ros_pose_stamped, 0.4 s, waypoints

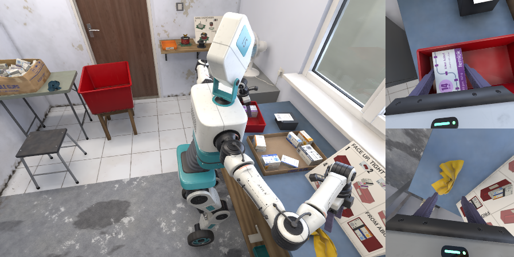R 434 -475 150, 17 -29 -94, 87 50 1, 75. L 435 408 31, 36 -5 -93, -14 -99 0, 88. Base. Camera -185 -707 955, 12 72 -68, 99 -15 1
right_pose: {position: {x: 0.4344, y: -0.4752, z: 0.1497}, orientation: {x: 0.495, y: 0.852, z: -0.084, w: 0.151}}
right_gripper: {position: 0.0750}
left_pose: {position: {x: 0.4345, y: 0.4083, z: 0.0307}, orientation: {x: 0.980, y: -0.069, z: 0.186, w: 0.015}}
left_gripper: {position: 0.0883}
base: {forward: 0.0000, left: 0.0000, turn_left: 0.000}

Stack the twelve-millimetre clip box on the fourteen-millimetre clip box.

right_pose: {position: {x: 0.4342, y: -0.4753, z: 0.1498}, orientation: {x: 0.495, y: 0.852, z: -0.084, w: 0.151}}
left_pose: {position: {x: 0.4352, y: 0.4074, z: 0.0783}, orientation: {x: 0.980, y: -0.071, z: 0.186, w: 0.015}}
